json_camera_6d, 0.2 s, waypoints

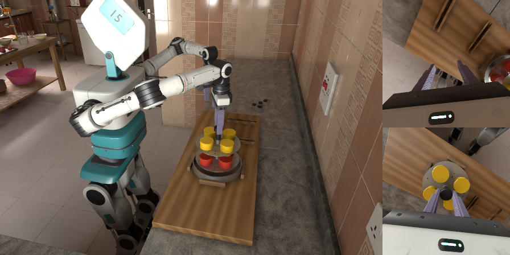R 114 4 1157, 0 85 52, -11 -52 85, 38. L 102 -136 1462, 4 85 53, 45 45 -77, 71. Base. Camera 832, -1 -86 -51
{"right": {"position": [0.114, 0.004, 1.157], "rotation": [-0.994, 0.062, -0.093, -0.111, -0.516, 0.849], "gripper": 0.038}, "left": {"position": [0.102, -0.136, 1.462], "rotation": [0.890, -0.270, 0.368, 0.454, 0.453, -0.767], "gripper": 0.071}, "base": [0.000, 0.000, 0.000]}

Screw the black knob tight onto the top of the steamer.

{"right": {"position": [0.115, 0.004, 1.157], "rotation": [-0.936, -0.170, 0.309, 0.352, -0.484, 0.801], "gripper": 0.000}, "left": {"position": [0.102, -0.136, 1.463], "rotation": [0.891, -0.268, 0.368, 0.453, 0.453, -0.767], "gripper": 0.071}, "base": [0.000, 0.000, 0.000]}
